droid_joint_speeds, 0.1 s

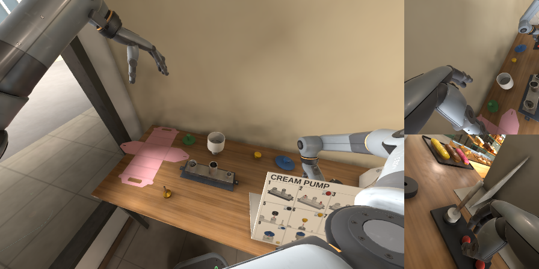R joints 59 86 -114 63 -66 78 -20, 314 -597 862, 0 -1 -100, -100 1 0, 29, tips 17 25 123, 26 71 125, 6 70 124, -13 40 66. L joints 87 46 -41 81 95 -86 -6, 633 47 1334, 0 -1 -100, -48 88 -1, 96, tips 17 13 122, 29 -106 123, 6 -107 125, -18 -107 121. Torso joints 743. Base. Camera 130 -19 1503, 71 -17 -69, -23 -97 0

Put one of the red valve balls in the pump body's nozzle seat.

[-0.09, -0.08, 0.02, -0.11, 0.08, -0.04, -0.08, 0.94, 0.000, -0.012, 0.004, 0.000, 0.000, 0.000, 0.000, 0.000, 0.000, 0.000, 0.000, 0.000, -0.01, 0.01, 0.01, 0.02, 0.00, 0.00, 0.01, 0.00, 0.000, 0.000, 0.000, 0.000, 0.000, 0.000, 0.000, 0.000, 0.000, 0.000, 0.000, 0.000, 0.000, 0.000, 0.000, 0.00]
